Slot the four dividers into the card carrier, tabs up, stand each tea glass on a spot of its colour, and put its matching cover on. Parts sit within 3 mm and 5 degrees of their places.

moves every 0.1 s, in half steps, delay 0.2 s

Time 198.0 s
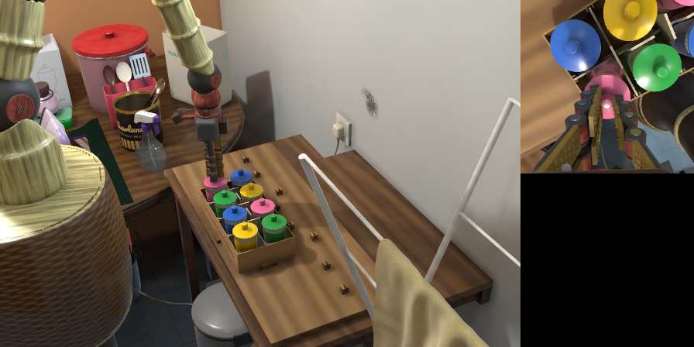C534 R460739603500600500491500400013e430575570

hold
hold
R498498499
hold
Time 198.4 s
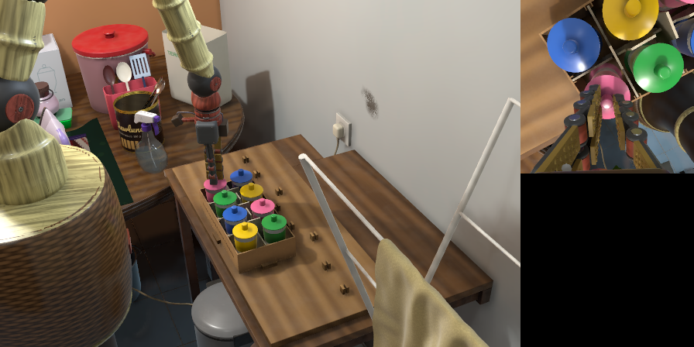C534 R460740603499600500491500400020e431575570

hold
hold
R499478497
R500458496501500498540
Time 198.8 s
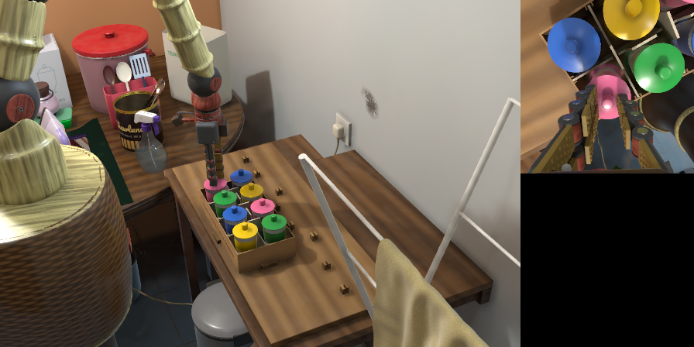C534 R460740603499600500491500400023e431575571

R505428491501500498540
R506408481500502500540
R519388467500502500540
R526386455500500500540
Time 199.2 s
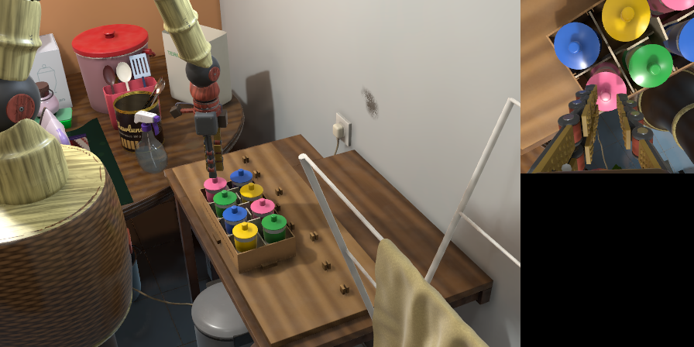C534 R461728602500600501491501400023e427566565

R530398452500500500540
R528420456499500502540
R520448465499500502540
R514470476499500502540
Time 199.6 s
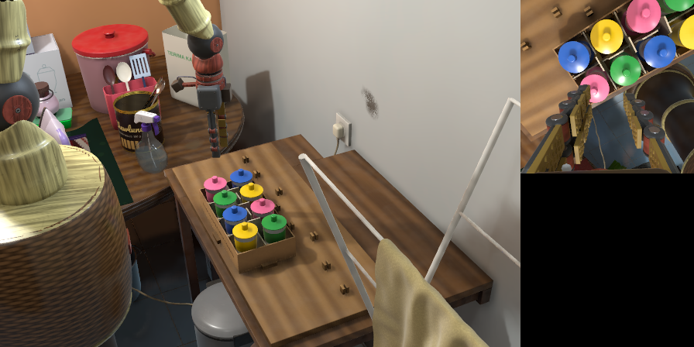C534 R466708593501600502490502400049e422552552

R506488485497500501533
R502494492
hold
hold
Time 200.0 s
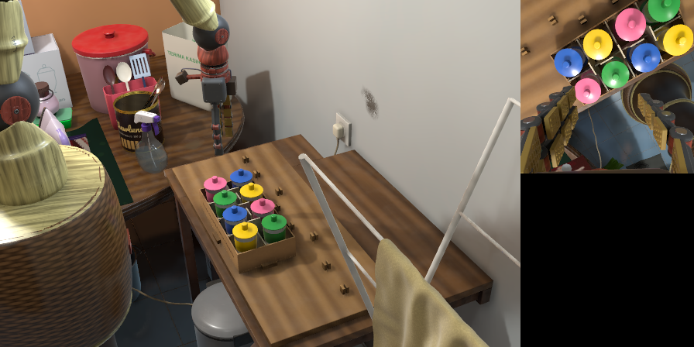C534 R468704590500600501490501400089e422550549

hold
hold
hold
hold
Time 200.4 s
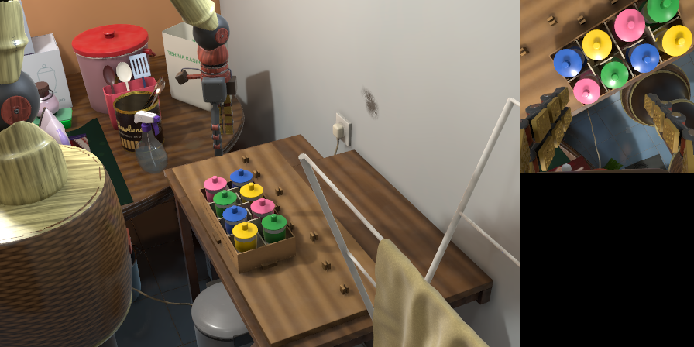C534 R468704590500600500490500400090e422550549

hold
hold
hold
hold
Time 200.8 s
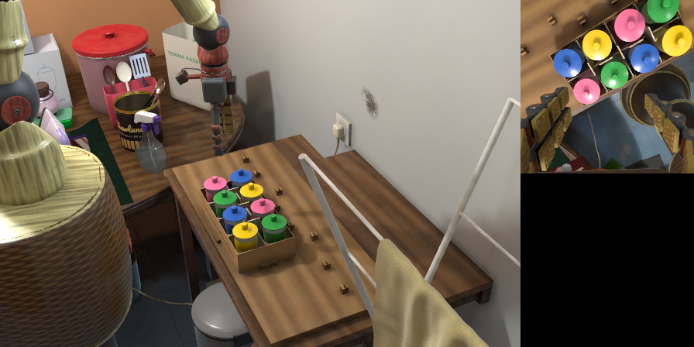C534 R468704590500600500490500400091e422550549

hold
hold
hold
hold
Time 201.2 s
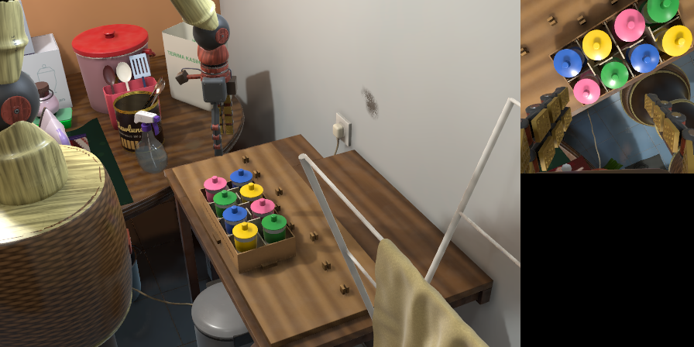C534 R468704590500600500490500400091e422550549

done
